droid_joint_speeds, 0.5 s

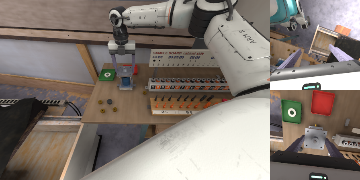R joints 108 25 -112 68 -70 83 67, 570 -179 142, 0 0 -100, -46 -89 1, 91. L joints -8 125 41 112 -46 101 -138, 318 305 345, 0 0 -100, 0 100 0, 128. Torso joints 345. Base. Head -26 50. Camera 139 -34 489, 57 -29 -77, -45 -90 0

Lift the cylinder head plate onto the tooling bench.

[0.14, -0.03, 0.07, -0.09, 0.07, 0.20, -0.04, 0.36, 0.00, 0.00, 0.00, 0.00, 0.00, 0.00, 0.00, 0.00, 0.000, 0.000, 0.000, 0.000, 0.00, 0.00]
